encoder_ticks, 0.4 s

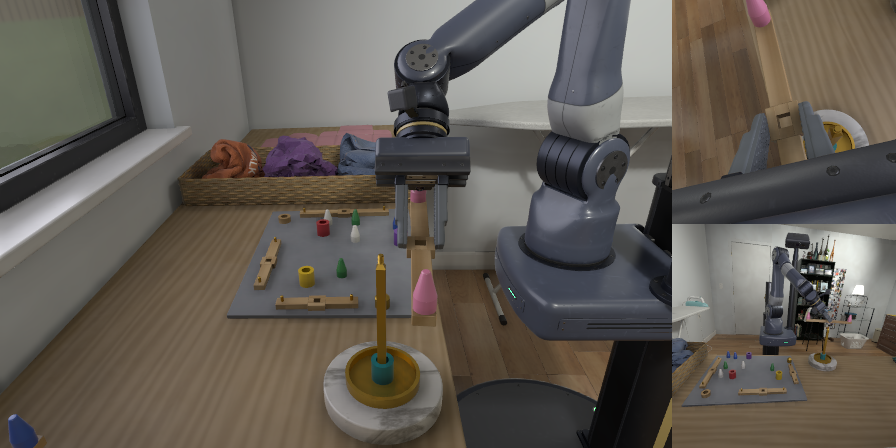R joints -26 11 108 54 49 88, 364 296 268, 6 70 -71, 100 -8 1, 31. Torso joints 479. Camera 422 775 524, 8 -89 -44, -100 -6 -5
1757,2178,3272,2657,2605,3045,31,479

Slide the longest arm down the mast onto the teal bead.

1815,2233,3219,2655,2644,3004,20,479
